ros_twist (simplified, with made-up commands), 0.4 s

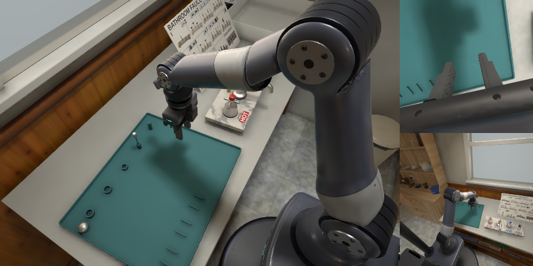R 525 -74 153, -1 0 -100, 5 -100 0, 39. Base. Camera 245 283 749, 31 -50 -81, -86 -51 -2

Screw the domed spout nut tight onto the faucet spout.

twist: {linear: {x: 0.087, y: 0.258, z: -0.037}, angular: {x: -0.01, y: 0.00, z: -0.05}}
gripper: {position: 0.039}
cmd_vel: {linear: {x: 0.000, y: 0.000}, angular: {z: 0.000}}
